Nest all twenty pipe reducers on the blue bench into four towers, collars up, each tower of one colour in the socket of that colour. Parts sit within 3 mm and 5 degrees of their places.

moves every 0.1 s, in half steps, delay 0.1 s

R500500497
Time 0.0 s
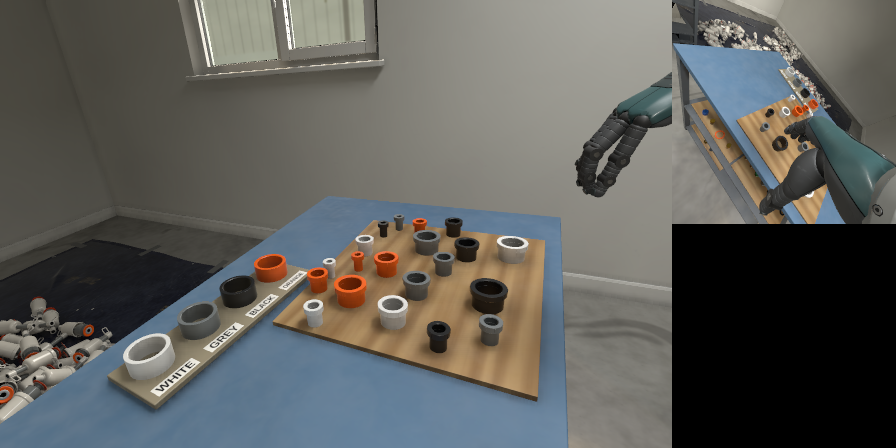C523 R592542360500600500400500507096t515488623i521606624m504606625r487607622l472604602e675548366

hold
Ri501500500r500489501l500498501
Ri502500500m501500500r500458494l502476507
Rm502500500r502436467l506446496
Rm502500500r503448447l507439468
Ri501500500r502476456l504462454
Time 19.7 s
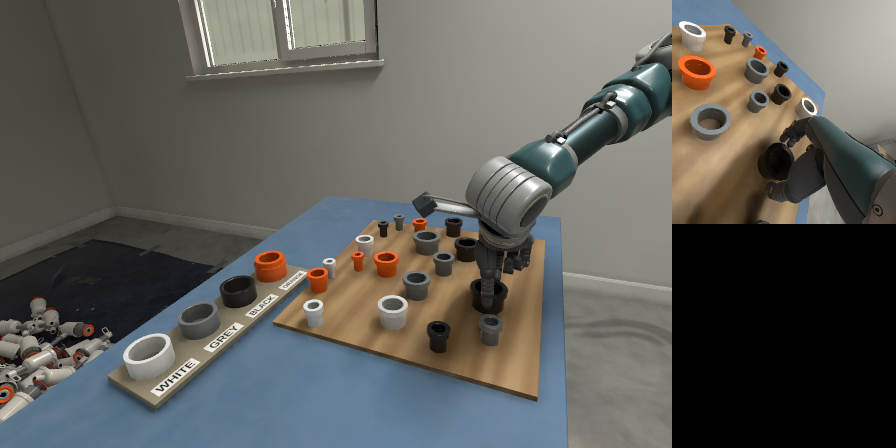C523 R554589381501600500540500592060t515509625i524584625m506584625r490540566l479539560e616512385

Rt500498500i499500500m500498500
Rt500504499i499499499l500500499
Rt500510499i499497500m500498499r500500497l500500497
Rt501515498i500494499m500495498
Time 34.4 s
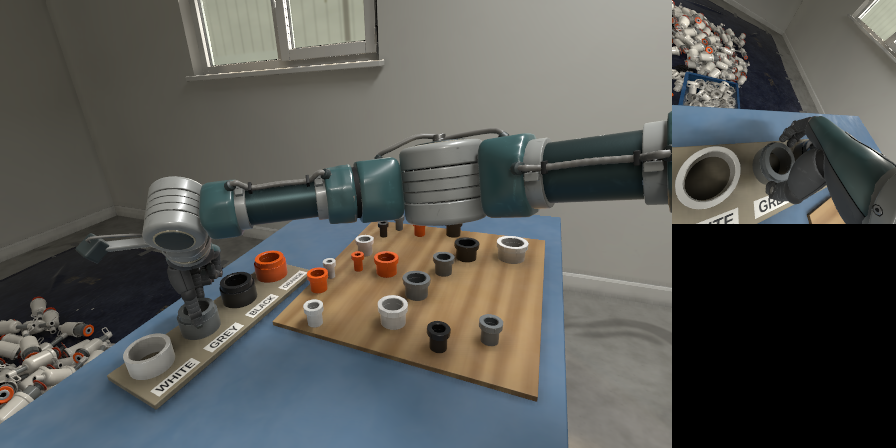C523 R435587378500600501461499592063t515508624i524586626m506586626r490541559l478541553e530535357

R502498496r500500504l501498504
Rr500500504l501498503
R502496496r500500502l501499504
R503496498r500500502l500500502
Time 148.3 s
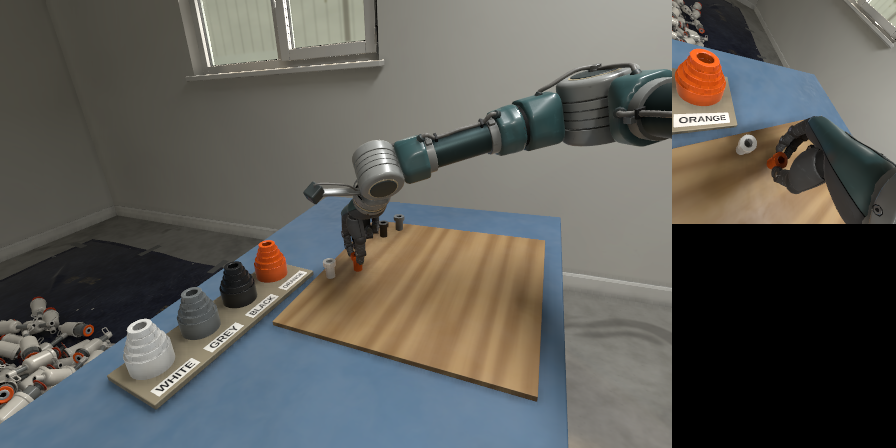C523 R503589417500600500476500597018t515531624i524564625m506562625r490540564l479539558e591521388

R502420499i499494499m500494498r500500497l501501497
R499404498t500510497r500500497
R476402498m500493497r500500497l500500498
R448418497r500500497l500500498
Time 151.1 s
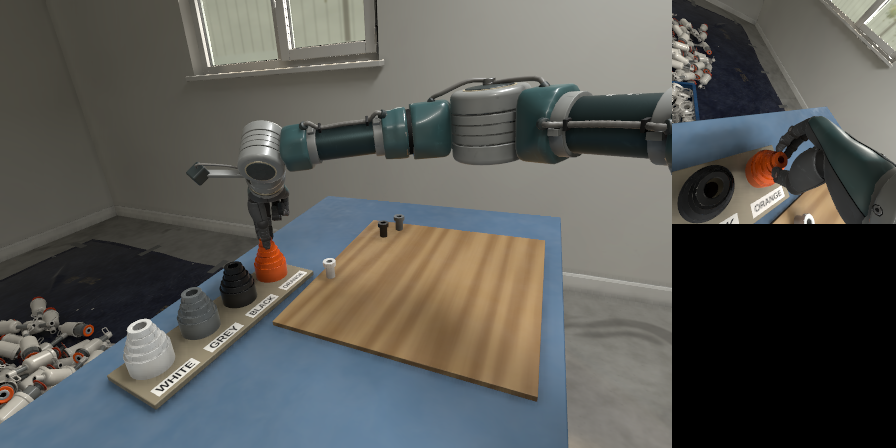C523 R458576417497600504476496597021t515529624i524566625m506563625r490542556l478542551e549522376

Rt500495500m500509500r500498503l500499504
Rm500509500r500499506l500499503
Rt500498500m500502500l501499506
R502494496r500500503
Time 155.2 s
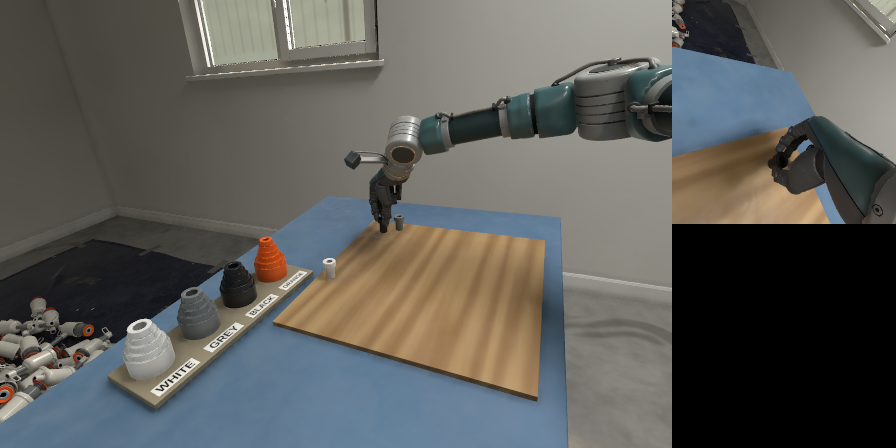C523 R519585454500600500476500597018t515531624i524564625m506564625r490540565l479539558e598520388

R457426463t501509498r500500497
R433448445r500500497l500500498
R418468434t501510498r500500497l500500498e444496502
R414478432e434496500
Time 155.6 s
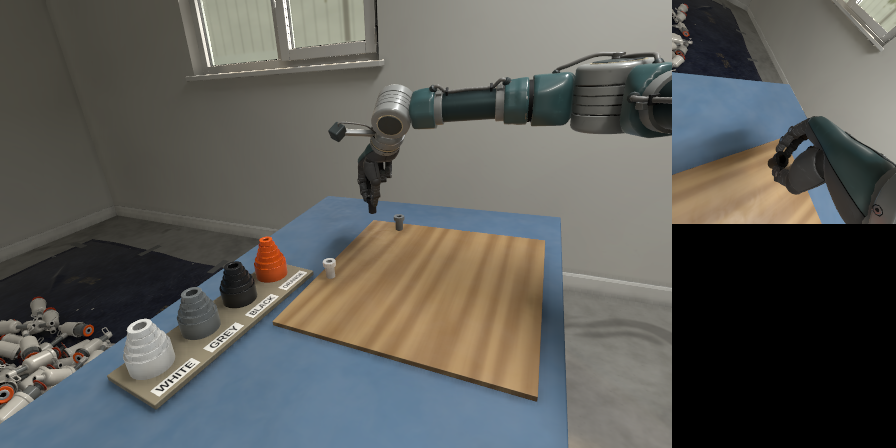C523 R511570447500600501476499597018t515531624i523563625m506564624r490540561l479539555e594519388

R415482431r500501497l500501498e430496498
R418484432e430500493
R416484433e427498490
R415484431r500501498l500501498e424496485
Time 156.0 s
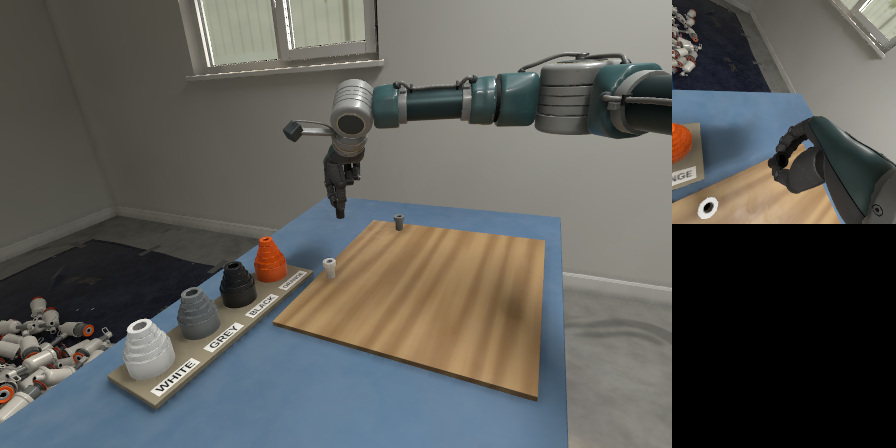C523 R493567433500600501476499597018t515531624i523563625m506564624r490541558l479540553e581518387

R415484431
R416484433
R416484433t500510497r499501499l500501499
R416484433
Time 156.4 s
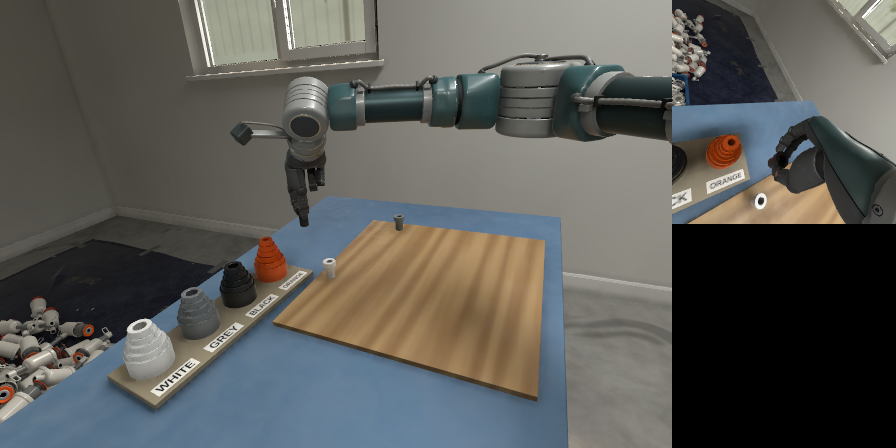C523 R475564420500600500476500597018t515531624i523563625m506564624r490541556l478541551e565517383

R415486431500502500500
R415490431
R420500435e416498448
R430514440e429502449
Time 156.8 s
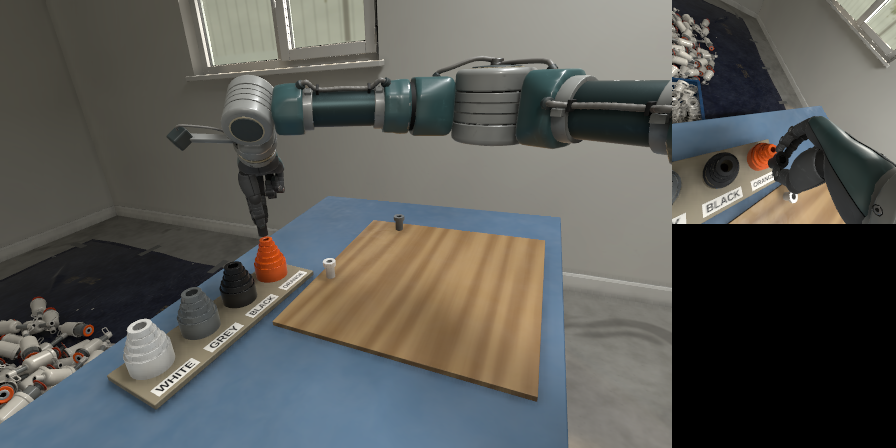C523 R457562406500600500477500597018t515531624i523563625m506564624r490542556l478542551e548517375

R454528459e448508461
R479536479
R495524494
R500510497
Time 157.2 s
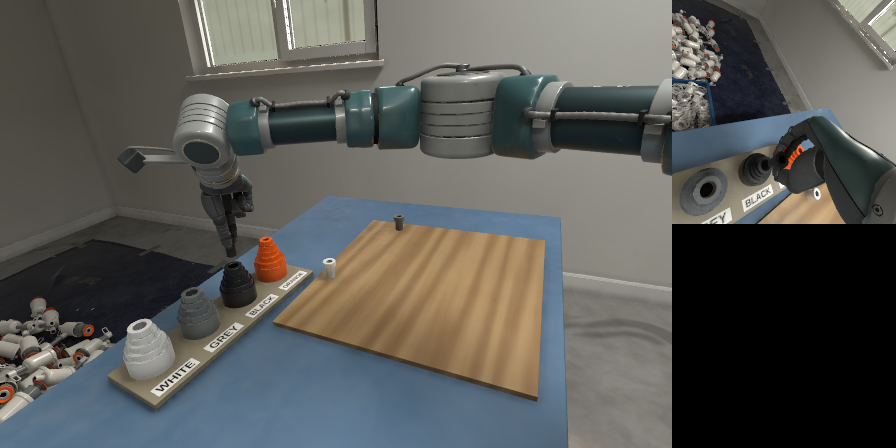C523 R447567397501600500477500597018t515531624i523563625m506564624r490542556l478542551e537518367

hold
hold
R502504496
R504510495
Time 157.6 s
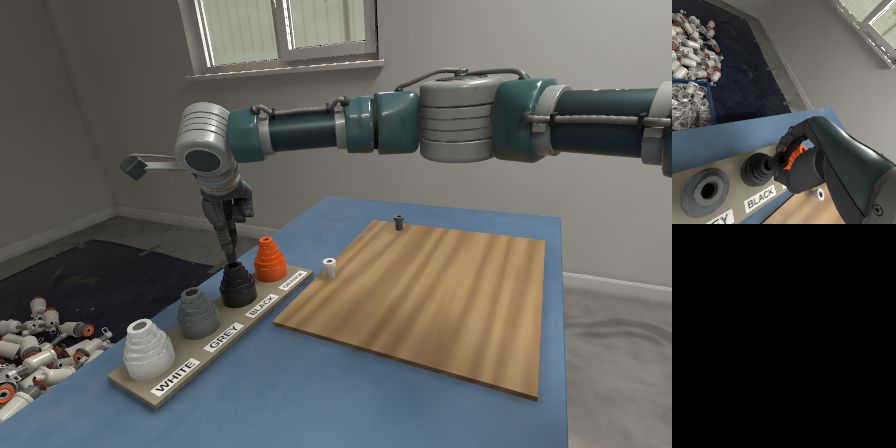C523 R446568397500600500477500597018t515531624i523563625m506564624r490542556l478542551e537518367

R504516495
R502518496
R502520496
R502520496t501508498i500496499m500496499r500501500
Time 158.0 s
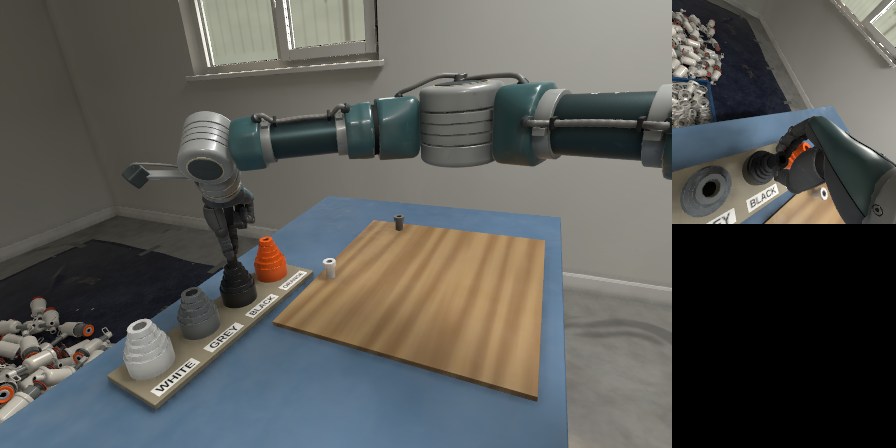C523 R447572397500600500477500597018t515531624i523563625m506564624r490542556l478542551e537520367

R503518498t500503500i500499500m500499500
R503516498t500499500i500501500m500501500r500499500
Rt500499500i500501500m500501500r500499500
R500504497t500498500i500502500m500502500
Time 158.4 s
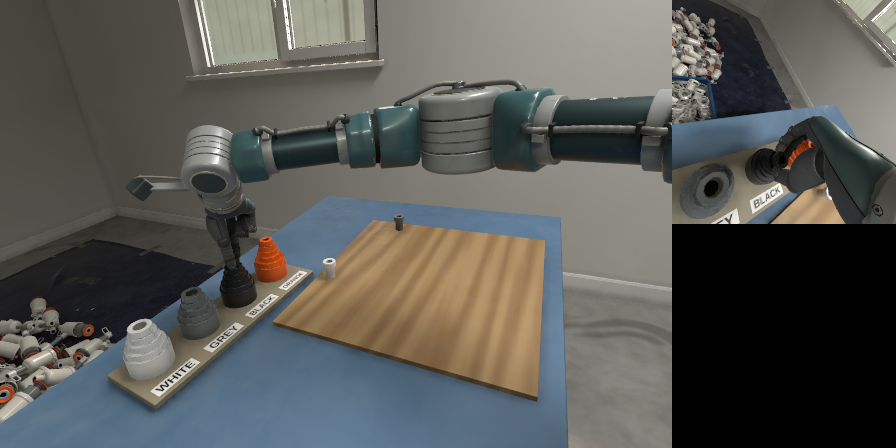C523 R447576397500600500477500597019t514530624i524564625m506564625r490543556l478542551e537522367

Rt500498500i500503500m500502500
Rt500496500i500504500m500504500
R503498498i500502500m500505500
hold
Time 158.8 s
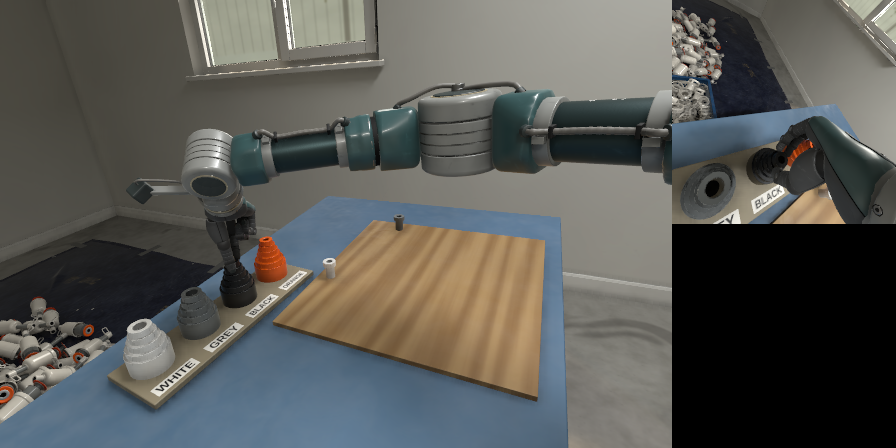C523 R446576397500600500477500597025t514527624i524567625m506567624r490542556l478542551e537522367

R503494498t500498500i500501500r500500503l500499501
R504476499i500502500r500499503l501498505
R511456504t501498500r500499507l500498504
R537452522500498500500l501498506
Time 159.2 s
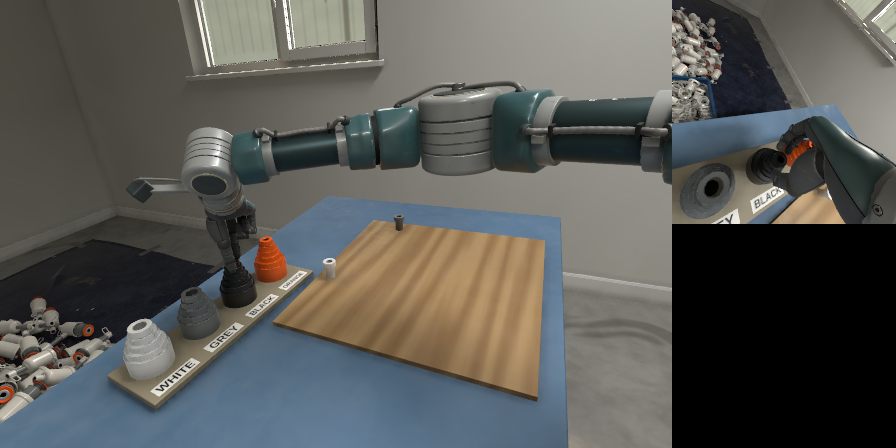C523 R447575397500600500477500597030t514524624i524569625m506571625r490541558l478541552e537522367

R567464545500496500500i500501500
R587482562500494500500t500499500m500501501r500500502l501499504
R591496567500494500500r500500502e589498551
R591506564500494500500r500500502e584496544
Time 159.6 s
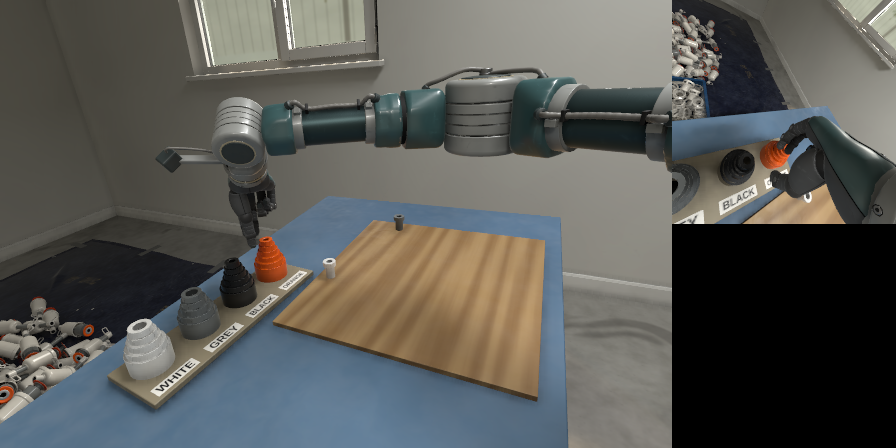C523 R458568405500600501475499597033t515523624i524570625m506571625r490541564l479539558e549519376

R590510562500494500500r500500502
R591510564500494500500
R592508565500494500500
R591510564500494500500
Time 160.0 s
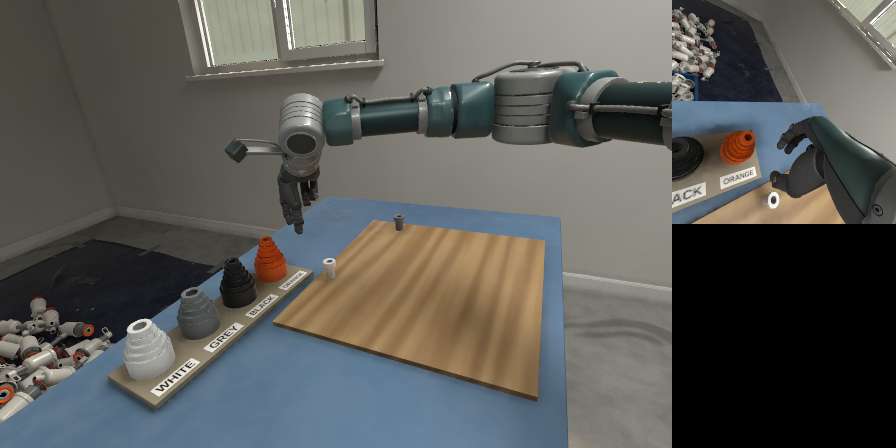C523 R476570420500600501471499596034t515523624i524571625m506572626r490540566l479539559e568519384

R590510565500494500500
R590510565500494500500
R591510564500494500500
R591508564500496500500
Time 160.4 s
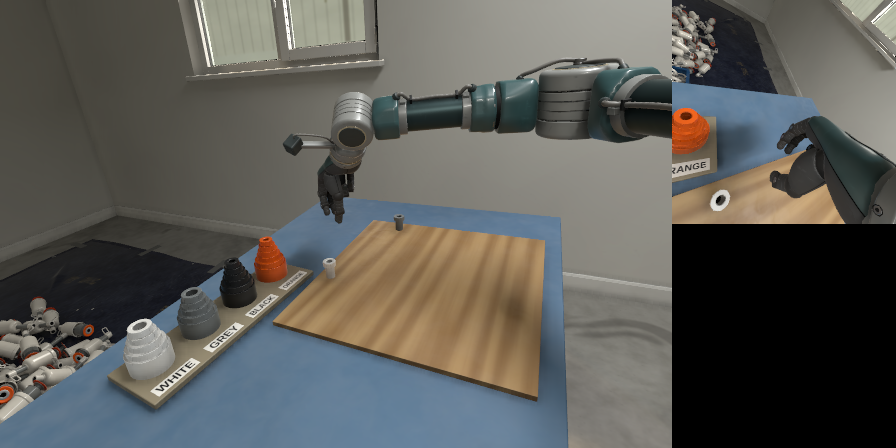C523 R495572434500600501466499594034t515523624i524571625m506572626r490540566l479539559e585519388

R591508564500496500500
R590510565500496500500
R590514565500496500500
R587520562500496500500
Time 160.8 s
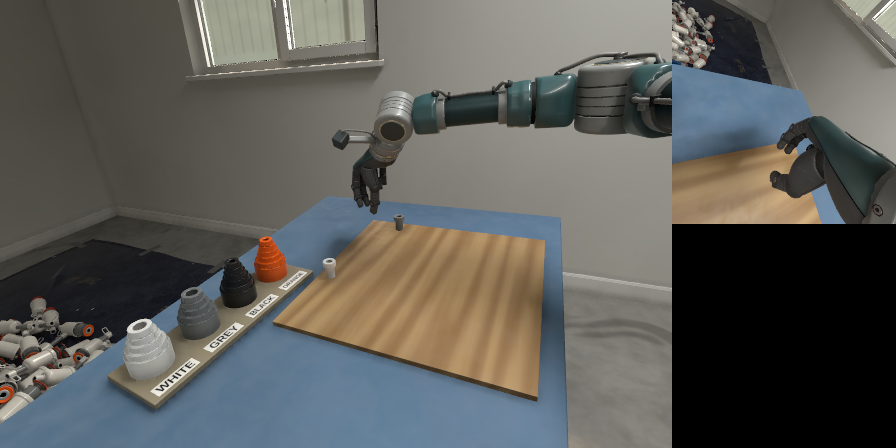C523 R516575450500600500463500593034t515523624i524571625m506572626r490540566l479539559e601518388

R581526557500496500500
R560532540
R537532522501498502500
R516520508
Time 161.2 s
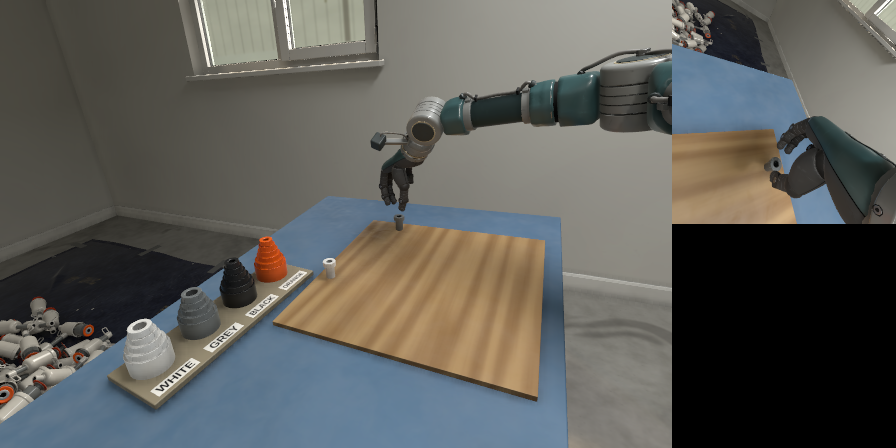C523 R530581461500600500461500592034t515523624i524571625m506572626r490540566l479539559e605518387

hold
hold
hold
hold
R499510498
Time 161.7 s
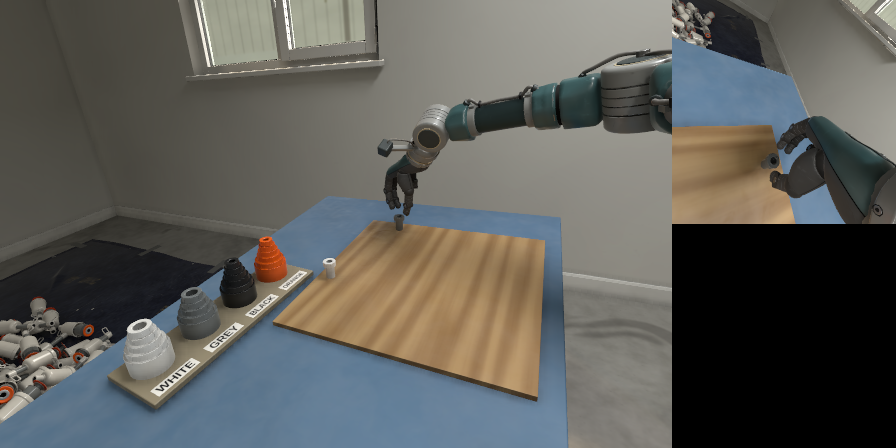C523 R531583462500600500460500592034t515523624i524571625m506572626r490540566l479539559e606518387

R496522498
R496526498
R498522497t500503500i500499500m500497500
R500512497t500508500i500493500m500491500
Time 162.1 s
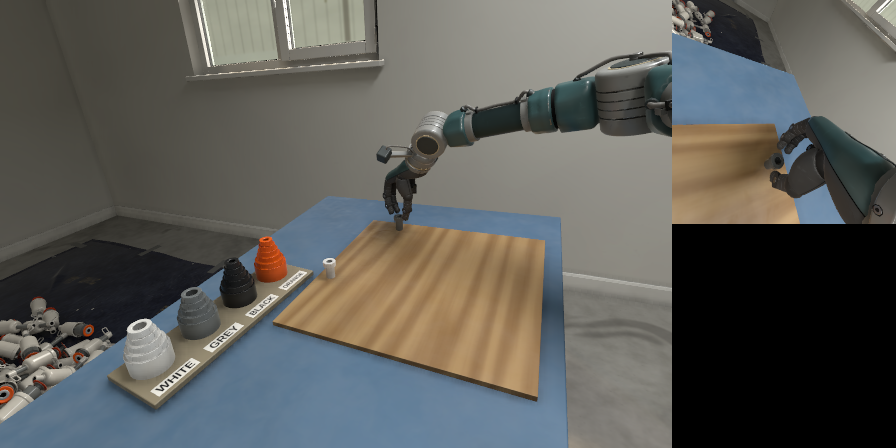C523 R530588462500600500460500592033t515523624i524571625m506572626r490540566l479539559e604519387

R502506496t500503500i500497501m500497500
Rt500505499i499498500m500498499r500500499l500501499
Rt500501500i500499500m500497500r500499500l500501500
Rt500503500i500494500m500495500r500499500
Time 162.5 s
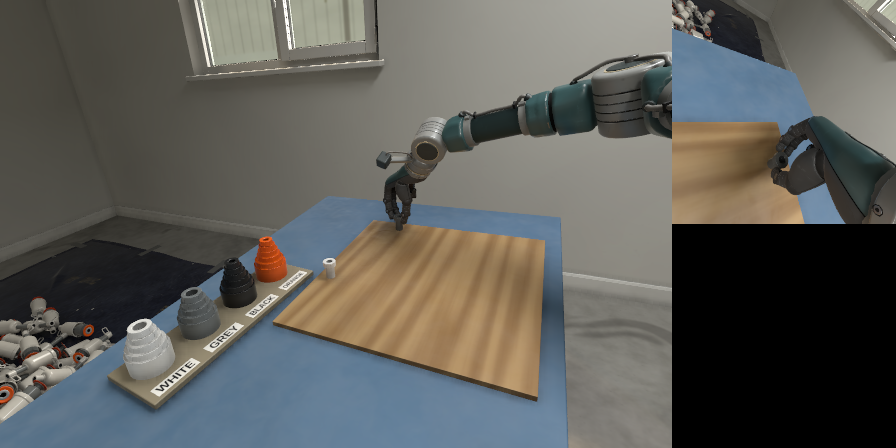C523 R530589462500600500460500592024t515528624i524567626m506567625r490540566l479539559e603519387

Ri500495500r500500501l500500501
Rt500499500i500498500m500499500
Rt500505499m500498499r500501499
R502484496t501510497i499498499m500496498r500500497l500500497
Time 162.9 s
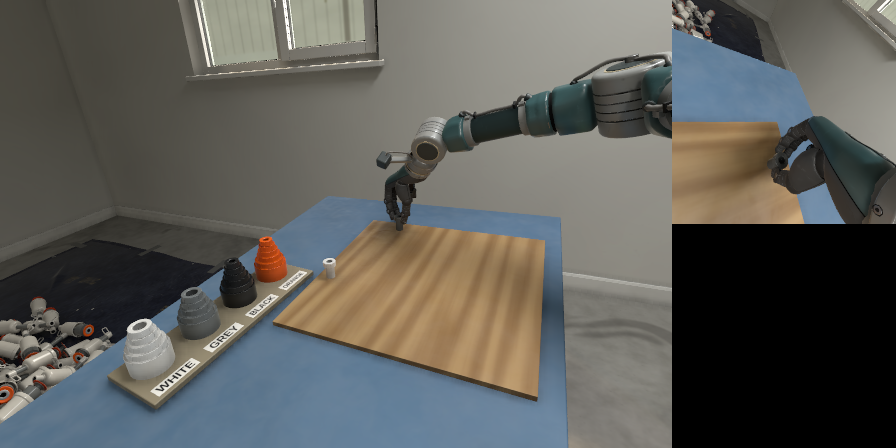C523 R530589462500600500460500592020t515528624i524563626m506563626r490540566l478539560e603519387

R502462496t501514496i499495498m500494497l501500497
R493436490t501512497r500500497
R480416480i499494498m499492497r500500497l501501498
R460420460r500500497l501500498
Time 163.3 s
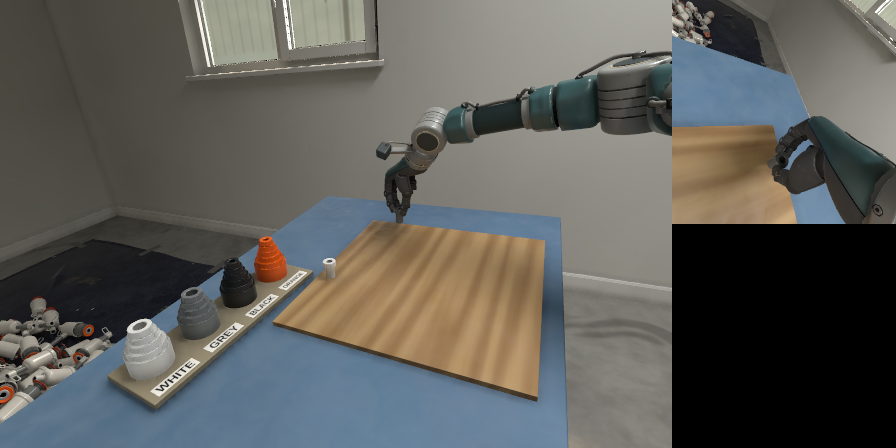C523 R530582461500600500460500592017t515531624i523563625m507563625r490540563l479539557e605518387

R437442440r500500497l500500498
R419466426t500512497m500494498r500500497l500500498
R412478421e455502507
R412484421i500495499r500501497l500501498e446500505
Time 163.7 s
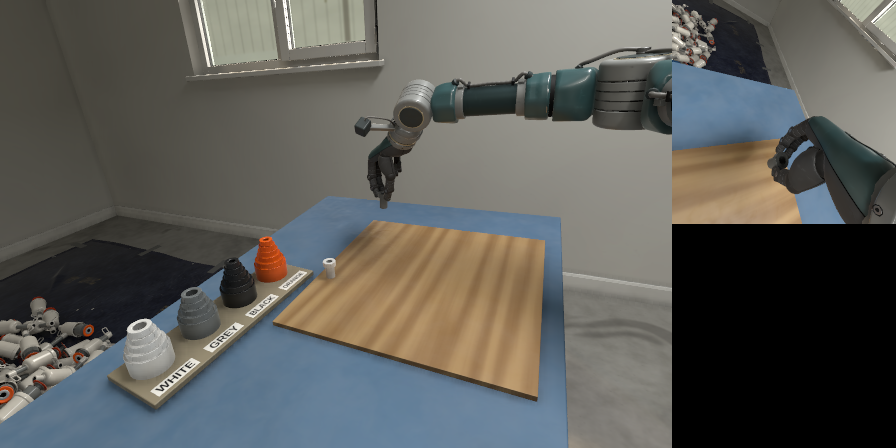C523 R518570451500600501460499592017t515530624i523562625m506563625r490540560l479540554e602518387

R414486420
R414488420499500498500
R414488420r500501499l500501498
R412488421e425498497
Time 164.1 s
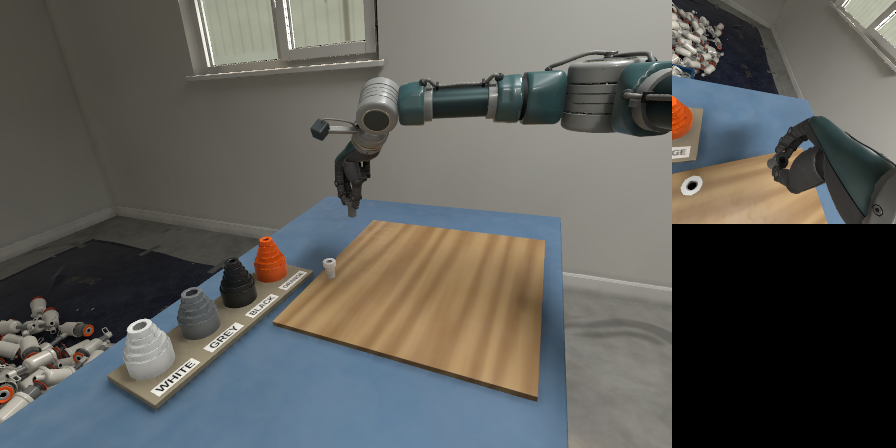C523 R500567435500600500460500592017t515531624i524562625m506563625r490541557l479541552e591518388

R412488421e423494491
R412484421m500493497r499501499e418492487
R414486420
R414486420
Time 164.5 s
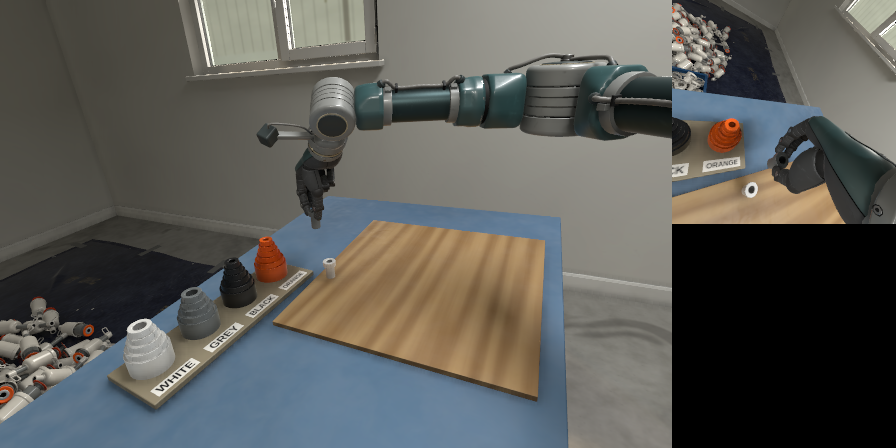C523 R481565418501600500460500592017t515531624i524562625m506563625r490542556l478542551e575518386

R414488420
R412488421
R414488422501502502500
R415488421
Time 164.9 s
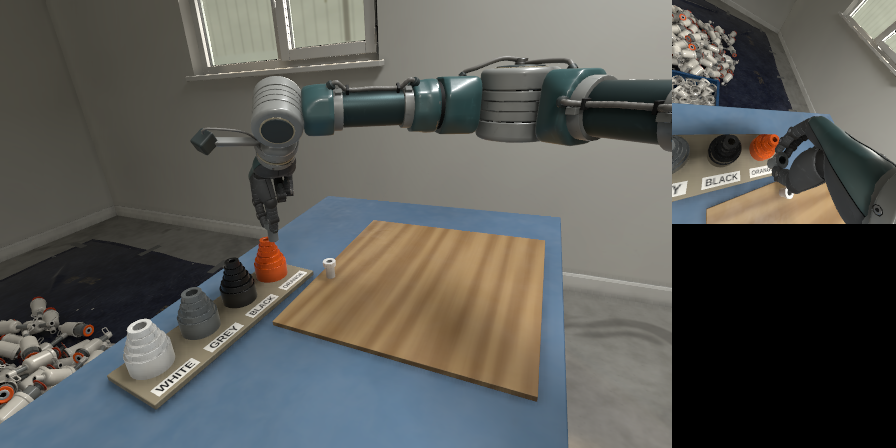C523 R463563402501600500460500592017t515530624i524562625m507563625r490542556l478542551e557517380

R414488420e409492443
R415496421e409492436
R418508424
R436524438
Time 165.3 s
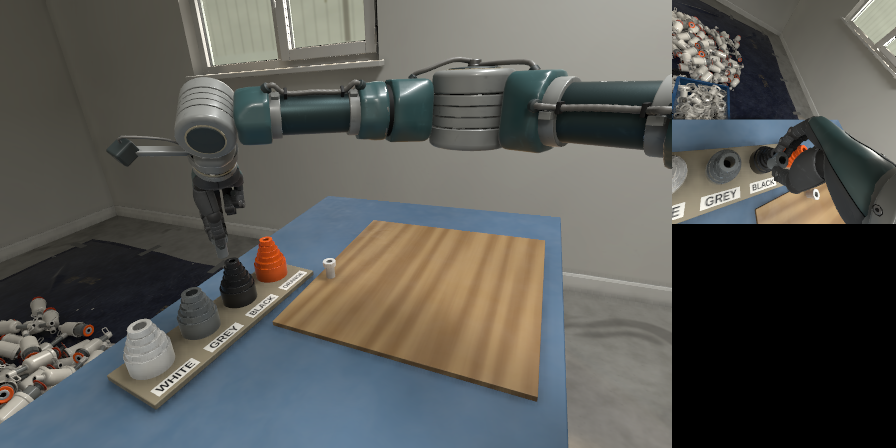C523 R444561386500600500461500592017t515530624i524562625m507563625r490542556l478542551e539516369

R461536462
R486534485
R499518496
hold
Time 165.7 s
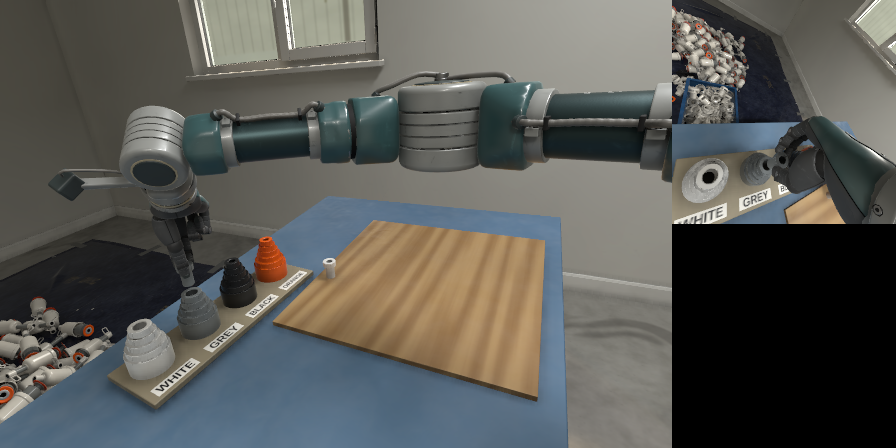C523 R435568377500600500461500592017t515530624i524562625m507563625r490542556l478542551e529519360

hold
hold
hold
R502504499500500497500
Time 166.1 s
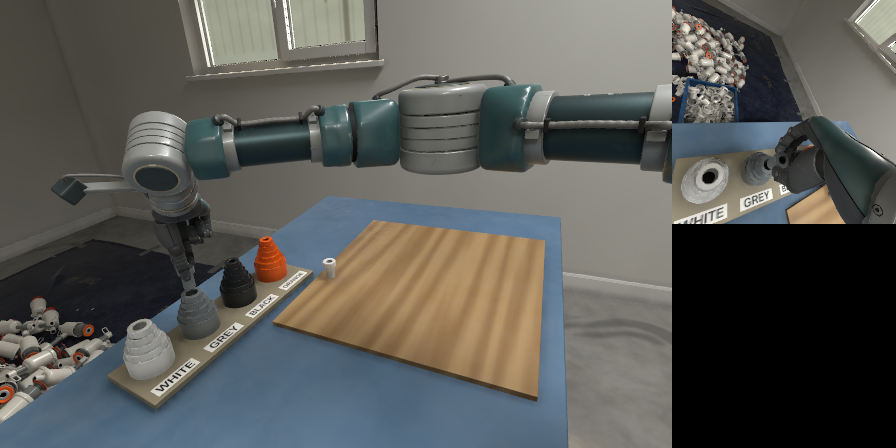C523 R435568377500600500461500592017t515530624i524562625m507563625r490542556l478542551e529519360

R500510497502500496500
R500518497
R502520499502500499500
R503522500
